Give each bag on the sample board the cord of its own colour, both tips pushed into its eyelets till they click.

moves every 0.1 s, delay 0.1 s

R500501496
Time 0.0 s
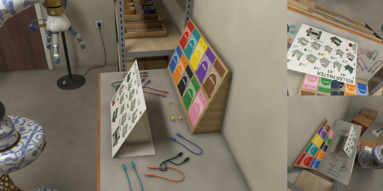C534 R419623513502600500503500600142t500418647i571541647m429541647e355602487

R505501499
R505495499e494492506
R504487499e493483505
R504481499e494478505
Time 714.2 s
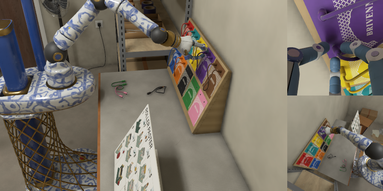C534 R573654572588542521456561566021t500482647i516509647m484509647e450597593

hold
hold
hold
hold
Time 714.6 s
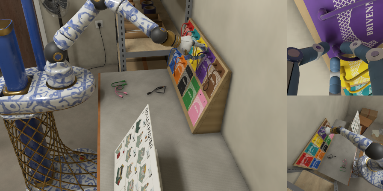C534 R573654573588542521456561566021t500482647i516509647m484509647e450597593

hold
hold
hold
Rt500504500i497498500m503498500
Rt500506500i496497500m504497500
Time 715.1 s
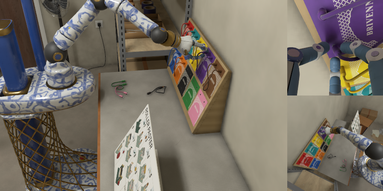C534 R573654573588542521456561566021t500482647i516509647m484509647e450597593

Rt500506500i495497500m504497500
Rt500505500i495497500m505497500
Rt500504498i495498498m504498498
Rt500508496i490494495m510495495
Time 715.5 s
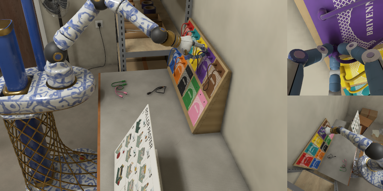C534 R573654573588542521456561566010t500488647i511507647m488506647e450597593

Rt500511495i487493493m513493493
Rt500510496
Rt500510495i488493493m513493493
R501500500t500509495m512493493
R503501500t500508496i490494494m510494494
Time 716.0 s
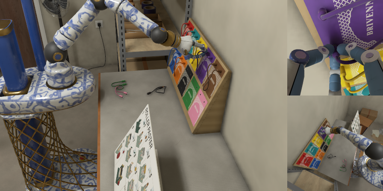C534 R573654573588542521456561566007t500490647i510506647m489506647e450597593

R504502500t500507497i491495495m509495495
R504502501t500506497
R504501501t500507497i491494495
R505502501t500508496i490494494m510494494
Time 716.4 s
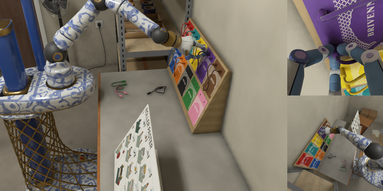C534 R574654573588542521456561566007t500490647i510506647m489506646e451598593

R506502501
R506502501
Rt500510495i488492493m513493493
Rt500512494i485491491m516491491
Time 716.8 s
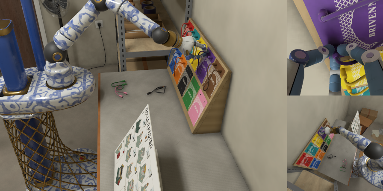C534 R574654573588542521456561566007t500490646i510506646m489506646e451599593

Rt500513493i484490490m517490490
Ri483490490
Ri484490490
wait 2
R504502500
R505502500
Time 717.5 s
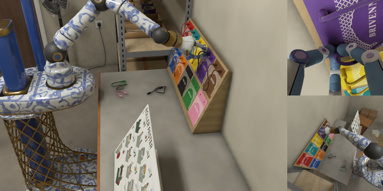C534 R574654573588542521456561566006t500491646i510506646m490506646e451599593

hold
R504503500
Rt500513493i483489489m518489489
R504503501
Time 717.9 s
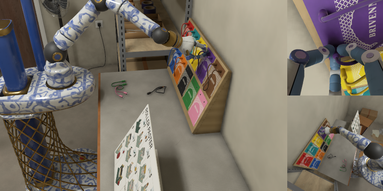C534 R574654573588542521456561566006t500491646i510506646m489506646e451599593

R504503502
R504502502
R505501502500500500500
R505501501
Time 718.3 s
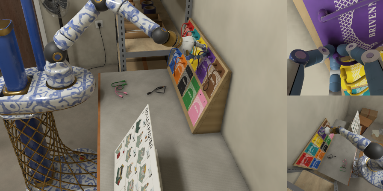C534 R574654573588542521456561566006t500491646i510506646m490506646e451599593

R504502500
hold
hold
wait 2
R504501500
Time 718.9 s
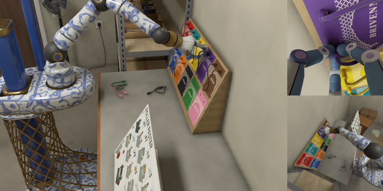C534 R575654573588542521456561566006t500491646i510506646m489506646e451599593

R505501499
R505502499
R504503499
R503504500
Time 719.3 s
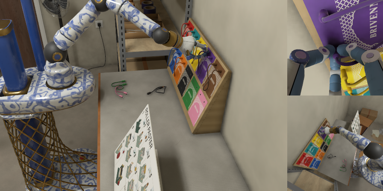C534 R575654573588542521455561566006t500491646i509507646m489507646e452599592

R503504501
R503504502i484490490m517490490
R503503503
R504501503
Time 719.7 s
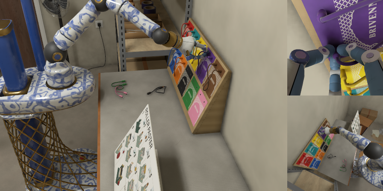C534 R575655573589541521456561566006t500491646i509506646m489506646e452599593

R504500502
R504500501
R504500500
R503501500
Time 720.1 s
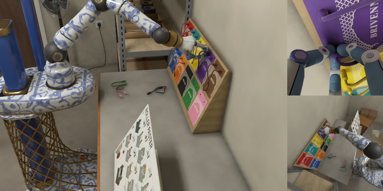C534 R575654573588542521456561566006t500491646i510507646m489507646e452599593

R502502500
hold
hold
R500500500t500512494
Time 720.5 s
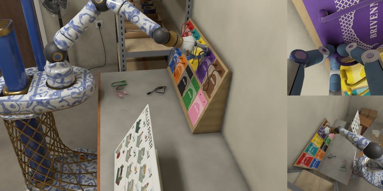C534 R575654573588542521456561566006t500491646i509507646m489507646e452599593

R497499500
hold
Rt500512494i485491491m516491491
Rt500511494i486491491m515492491
Rt500510495i487492493m514492492
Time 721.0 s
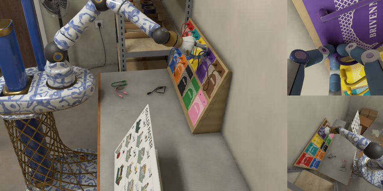C534 R575654573588542521456561566007t500490646i510506646m489506647e451598593

Rt500509495i488493493m513493493
Ri489493494m512493494
Rt500508496m511494494
R499499500t500504497i493496496m508496495
R500500500t500497499i501500498m500500498
Rt500492500i506503500m495503500
R498499500t500492500i506504500m494504500
R496498499t500494501i506503501
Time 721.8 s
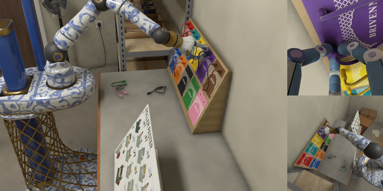C534 R575654573588542521456561566015t500485646i513507646m487507646e451599593

R494497498i503501500
R487492496499500500500i501500500m499500500
R478487494496499500500
R473485493486495502500m501500500e478482502
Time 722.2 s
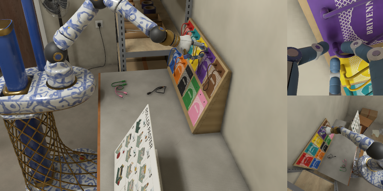C534 R570652572589542521456562565023t500480647i517509646m483510646e448596592

R472486493476490504500t500501500e477484504
R474490496472488505500e479486505
R476495499471487506500
R477501503471485506500
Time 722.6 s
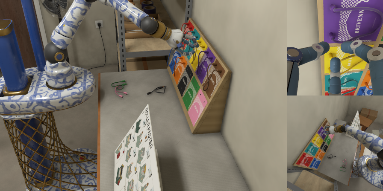C534 R558647569584552516445577533022t500481647i517509646m484510646e438588594

R477504505471484506500
R476507507472483507500
R476509509473482508500
R476510509474482508500e487498512
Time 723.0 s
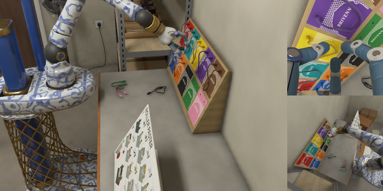C534 R547650572575565511437576484022t500481647i517509646m484510646e430584596

R476510509475481509500
R476510510475480509500
R477510509476479509500
R477510509477478510500
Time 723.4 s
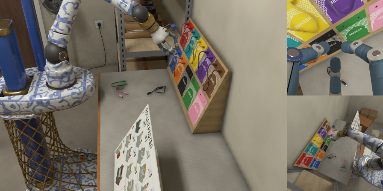C534 R536655576565576504441554440022t500481647i517509646m484510646e424582600

R477510509478477511500
R476510509479477511500
R476510509480476512500
R477510509481475512500
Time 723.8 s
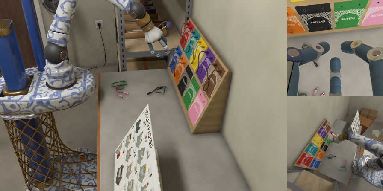C534 R525659579552585498463521410022t500481647i517509646m484510646e419581603

R478510509482475512500
R480512510483475513500
R484514511484475513500
R490517511486474514500
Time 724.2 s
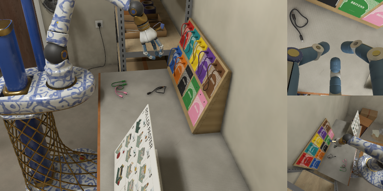C534 R515665583538592491499491400022t500481647i517509646m484510646e416581605

R494520511487474515500
R498523512488474514500e519513512
R500524513490473514500e521515512
R501525513491473515500
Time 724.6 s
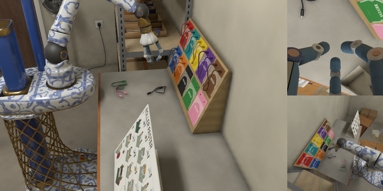C534 R512674588523596485542476413022t500481647i517509646m484510646e422585609

R502525512492473515500
R502525512494473516500
R501525512495473516500
R502525513496473516500
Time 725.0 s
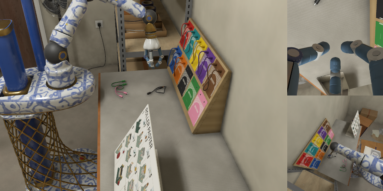C534 R512686594507598479579482442022t500481647i517509646m484510646e432593613

R502525513497473517500
R501525512498473517500
R501525512499473517500
R501525513501473517500
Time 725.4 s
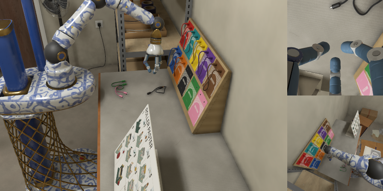C534 R513697599491596474598504481022t500481647i517509646m484510646e443602615

R502525512502473518500
R502526510503474519500
R501527509504475519500
R501527506506475519500
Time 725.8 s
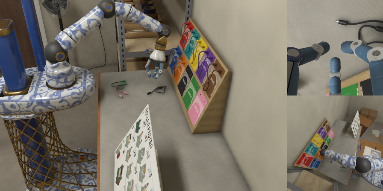C534 R513708604475592470592532522022t500481647i517509646m484510646e454615614

R501526502507476518500
R501523500506480515500
R500517500505486511500
R500509500503493506500
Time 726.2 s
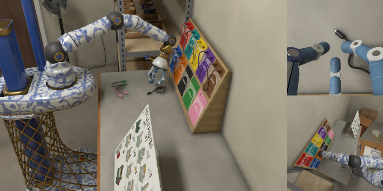C534 R513719605463587467569550553022t500481647i517509646m484510646e463630611

hold
R500500500500500500500
hold
R499502500499500500500
R495511498496502504500
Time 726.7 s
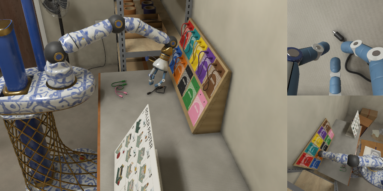C534 R513720605461586467565551556022t500481647i517509646m484510646e465633610

R491521496494505508500
R491525495493505509500
R490523495494504508500
R493518497496503504500
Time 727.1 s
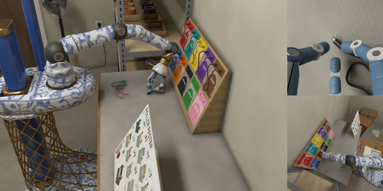C534 R510728604451579462562562548022t500481647i517509646m484510646e468646609

R496512498
R498506499
Ri500502501m499501501
hold
